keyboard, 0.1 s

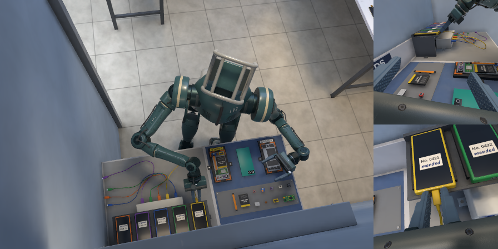R 126 1527 126, 13 66 -74, -98 0 -17, 17. L 523 1515 276, -90 7 -44, -39 35 85, 110. Base. Camera 2515, 5 94 33, 100 -5 0

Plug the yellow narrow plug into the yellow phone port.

R> z9
